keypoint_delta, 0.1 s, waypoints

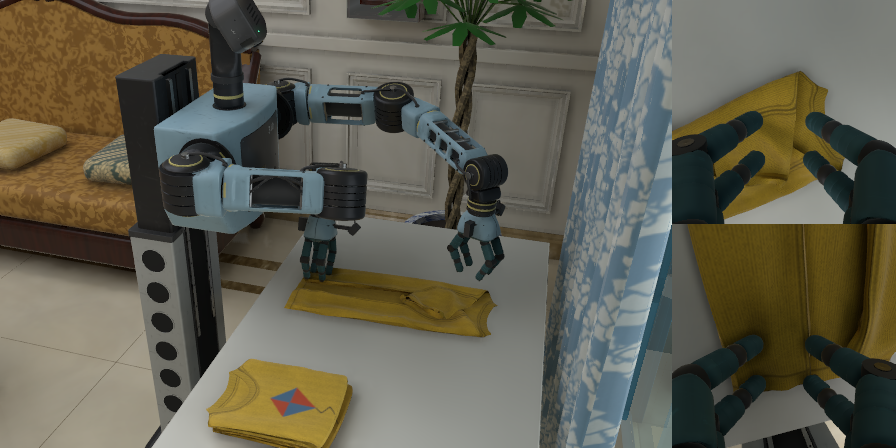R -40 839 1328, -7 97 -25, -28 -26 -92, 32, tips 19 -24 131, 19 24 131, -19 24 131, -19 -24 131. L 300 775 1244, -1 100 -3, 73 -1 -68, 32, tips 18 24 131, 19 -24 131, -19 -24 131, -19 25 131. Base. Camera 1623, 0 47 88, 100 0 0

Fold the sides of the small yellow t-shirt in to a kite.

R501501504502501505500499497t500498500i500499500m500500500r500497501 L510507509504500512499499492t500500500i500500500m500500500r500500500 B500501500
